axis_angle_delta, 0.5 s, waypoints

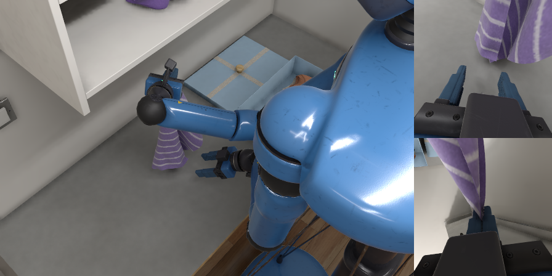R 583 -9 433, 47 -82 -34, 88 47 8, 6. L 451 5 108, 78 34 -52, 40 -92 0, 58. Base. Camera -82 649 1333, 39 -48 -79, -77 -64 1

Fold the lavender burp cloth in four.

right position: -0.1 0.0 0.0; gripper: 0.0
left position: 3.1 0.2 -1.1; rotation: -0.14 0.26 0.95 14.0
base: 0.0 0.1 0.0
